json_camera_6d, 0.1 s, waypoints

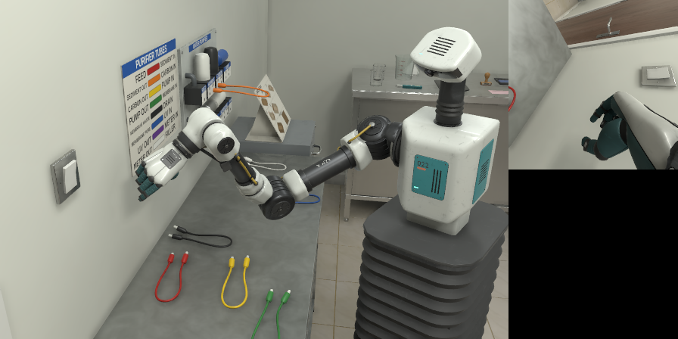R -262 58 1260, -58 56 59, -42 41 -81, 17, tips 15 24 124, 15 69 126, 7 44 74, -10 40 66, -22 39 60. Base. Camera 1668, 0 -92 -40
{"arm": {"position": [-0.262, 0.058, 1.260], "rotation": [0.699, 0.715, 0.006, -0.416, 0.414, -0.810], "gripper": 0.017, "thumb": [0.015, 0.024, 0.124], "index": [0.015, 0.069, 0.126], "middle": [0.007, 0.044, 0.074], "ring": [-0.010, 0.040, 0.066], "little": [-0.022, 0.039, 0.060]}, "base": [0.000, 0.000, 0.000]}

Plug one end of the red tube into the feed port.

{"arm": {"position": [-0.266, 0.078, 1.283], "rotation": [0.675, 0.730, -0.108, -0.552, 0.402, -0.731], "gripper": 0.017, "thumb": [0.015, 0.024, 0.124], "index": [0.015, 0.069, 0.126], "middle": [0.007, 0.044, 0.074], "ring": [-0.010, 0.040, 0.066], "little": [-0.021, 0.039, 0.059]}, "base": [0.000, 0.001, 0.001]}
